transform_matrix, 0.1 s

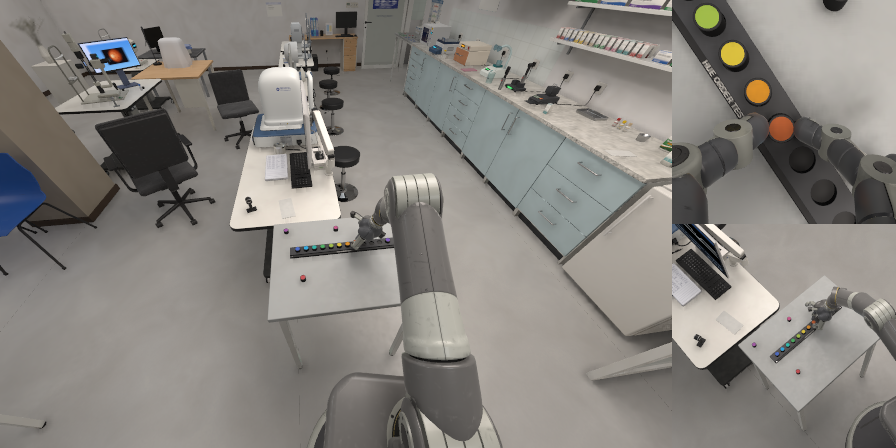R 750 125 49, 21 37 -90, 91 -41 5, 19, tips 0 -24 176, 30 99 173, 0 18 178, -30 100 174. Camera 21 163 898, 70 5 -72, 8 -100 0
matrix: 0.352 0.912 0.212 0.750 0.834 -0.408 0.372 0.125 0.426 0.046 -0.904 0.049; gripper: 0.019; thumb: 0.000 -0.024 0.176; index: 0.030 0.099 0.173; middle: 0.000 0.018 0.178; ring: -0.030 0.100 0.174

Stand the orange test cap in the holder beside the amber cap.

matrix: 0.352 0.911 0.213 0.751 0.833 -0.409 0.372 0.125 0.426 0.046 -0.903 0.044; gripper: 0.005; thumb: 0.000 -0.021 0.174; middle: 0.000 0.011 0.176; ring: -0.030 0.099 0.174
